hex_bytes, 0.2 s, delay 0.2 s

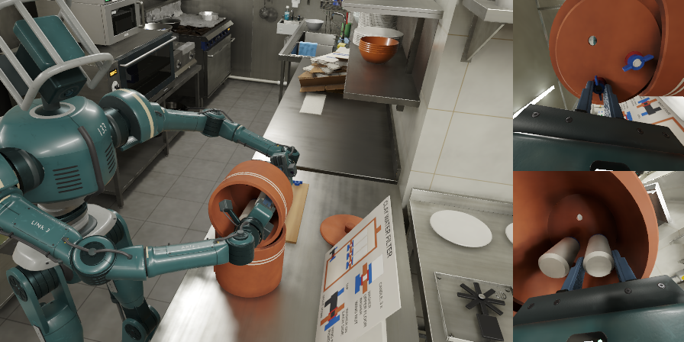R 48 638 899, 28 11 96, 46 -89 -3, 48. L 82 650 1023, -27 -10 -96, 25 95 -17, 20. Base. Camera 919, 2 51 86, 100 -4 0

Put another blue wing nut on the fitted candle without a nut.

7F87FC80181C7FFD68A5A8008018008157F9B38FFF800800800
